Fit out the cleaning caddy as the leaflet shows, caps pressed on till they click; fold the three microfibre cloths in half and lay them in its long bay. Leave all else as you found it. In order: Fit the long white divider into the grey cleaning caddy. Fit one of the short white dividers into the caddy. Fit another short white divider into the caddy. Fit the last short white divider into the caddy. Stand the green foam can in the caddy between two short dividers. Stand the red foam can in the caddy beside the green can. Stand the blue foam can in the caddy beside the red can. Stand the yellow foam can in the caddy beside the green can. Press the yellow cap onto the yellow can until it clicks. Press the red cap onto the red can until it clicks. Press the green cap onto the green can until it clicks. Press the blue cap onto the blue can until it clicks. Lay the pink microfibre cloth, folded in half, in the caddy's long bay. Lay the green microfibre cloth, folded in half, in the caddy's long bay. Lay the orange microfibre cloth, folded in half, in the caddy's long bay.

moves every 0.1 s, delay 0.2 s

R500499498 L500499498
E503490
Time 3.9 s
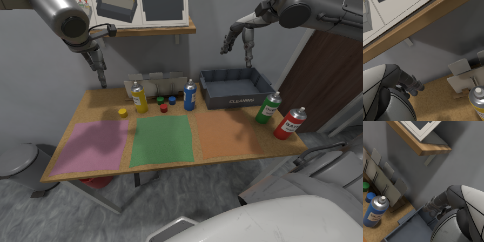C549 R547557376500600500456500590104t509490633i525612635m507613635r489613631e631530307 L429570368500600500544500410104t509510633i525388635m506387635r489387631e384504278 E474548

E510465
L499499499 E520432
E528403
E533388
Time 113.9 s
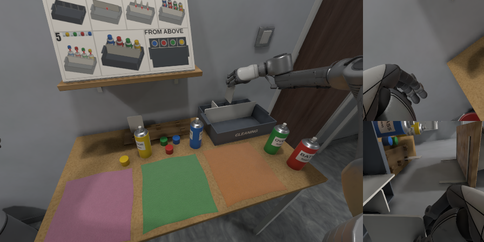C538 R567581433470566568406488469000t517541633i525555635m509556635r489551631e610529326 L375572307487599494539499408069t512492634i525407635m506407635r489406631e350516210 E485538

R500503499e495507505
R500504499
R500504498
R500504498
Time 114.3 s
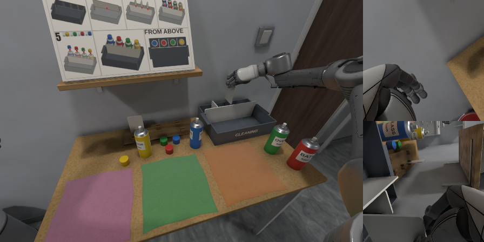C538 R567583433468568566407489466000t517541633i525556635m509556635r489551631e609532327 L375572307487599494539499408069t512492634i525407635m506407635r489406631e350516210 E485538

R500503499
R500504499m497483490
R500504498
R500504498
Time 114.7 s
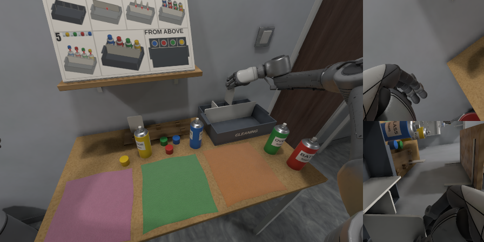C538 R567585433468568566407489466000t517541633i525556635m508556635r489551631e609533327 L375572307487599494539499408069t512492634i525407635m506407635r489406631e350516210 E485538

R500503499m500486492
R499503499
hold
hold
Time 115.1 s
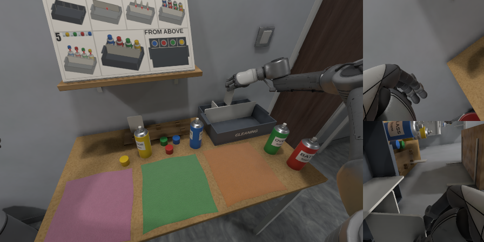C538 R567587433468568566407489466000t517541633i525556635m505556635r489551631e609534327 L375572307487599494539499408069t512492634i525407635m506407635r489406631e350516210 E485538

hold
R501499498
R501499498500499499500
R501500498501498499500
R501500498501498499500
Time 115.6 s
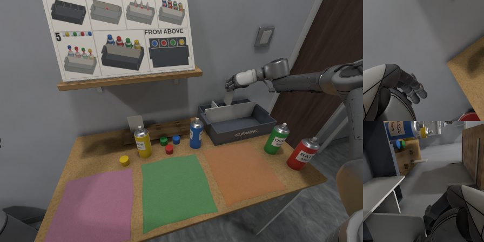C538 R567587433468568566407489466000t517541633i525556635m506556635r489551631e609534327 L375572307487599494539499408069t512492634i525407635m506407635r489406631e350516210 E485538

R501501498501499499500
R501502499
R500504499
R500504499
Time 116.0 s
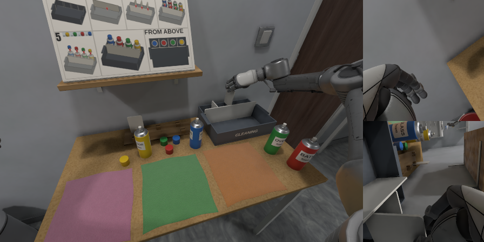C538 R567588433468567567407491464000t517541633i525556635m506556635r489551631e609535327 L375572307487599494539499408069t512492634i525407635m506407635r489406631e350516210 E485538

R500504498
R500503498
R500503499
R500504499
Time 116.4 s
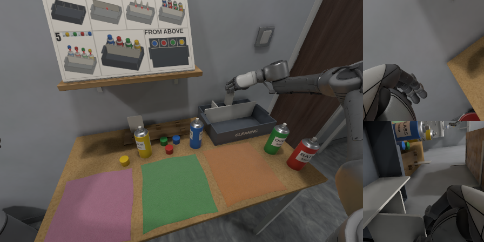C538 R567591433468567567407491464000t517541633i525556635m506556635r489551631e609536327 L375572307487599494539499408069t512492634i525407635m506407635r489406631e350516210 E485538

R499505498
R500505498
R500504499t506532485
R500504499
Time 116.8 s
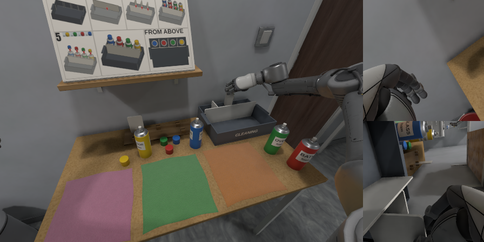C538 R567593433468567567407491464000t517541633i525556635m506556635r489551631e609537328 L375572307487599494539499408069t512492634i525407635m506407635r489406631e350516210 E485538

R500503498
R500501498
hold
Rt505532484
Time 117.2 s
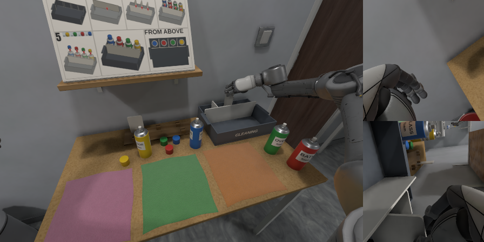C538 R567595433468567567407491464000t517541633i525556635m506556635r489551631e609538328 L375572307487599494539499408069t512492634i525407635m506407635r489406631e350516210 E485538

Rt505532484
R500500499t505532484
R500502499t505532485
R500504499t505532485
R500504499t505532485
R500504499t505532485
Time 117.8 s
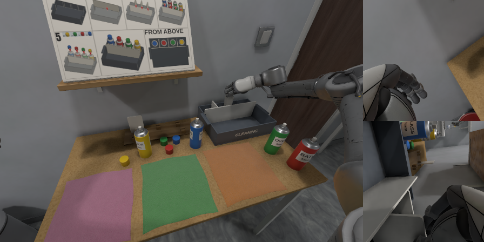C538 R567596433468567567407491464000t517541633i525556635m506556635r489551631e609539328 L375572307487599494539499408069t512492634i525407635m506407635r489406631e350516210 E485538

R500504498t505532485
R500504498t505532485
R500504499t505532485
R500505499t505532485
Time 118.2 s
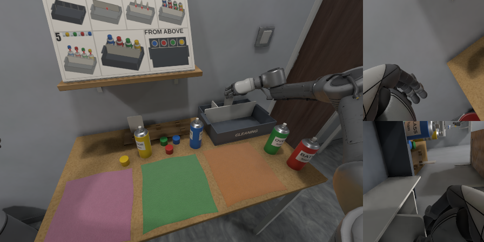C538 R567599433468567567407491464000t517541633i525556635m506556635r489551631e609540328 L375572307487599494539499408069t512492634i525407635m506407635r489406631e350516210 E485538

R500505499t505532485
R500505499t504532485
R499504499t504532485
R500504499t504532485
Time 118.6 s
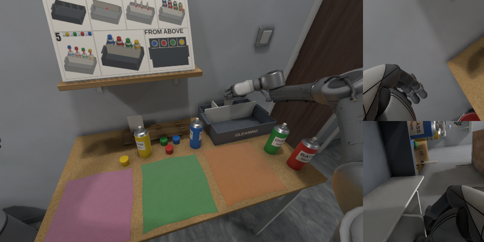C538 R567601433468567566407491464000t517541633i525556635m506556635r489551631e608542329 L375572307487599494539499408069t512492634i525407635m506407635r489406631e350516210 E485538

R500504499t504532485
R500504498t504532485
R500504498t504532485
R500505499t504532485
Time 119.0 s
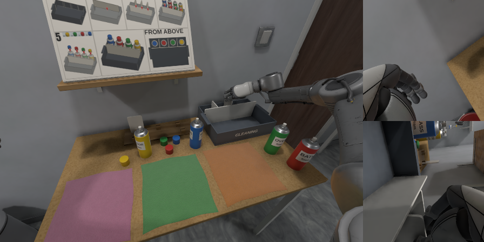C538 R567604433468567567407491464000t517541633i525556635m506556635r489551631e608543329 L375572307487599494539499408069t512492634i525407635m506407635r489406631e350516210 E485538

R500505499t504532485
R500504499t504532485
R500504499t504532485
R500504499t504532485
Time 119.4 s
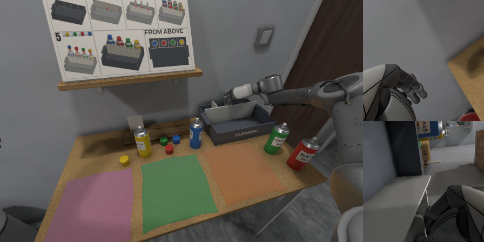C538 R567606433468567567407491464000t517541633i525556635m506556635r489551631e608545329 L375572307487599494539499408069t512492634i525407635m506407635r489406631e350516210 E485538

R500504498t504532485
R500505498t504532485
R500503499t504532485
Rt504532485
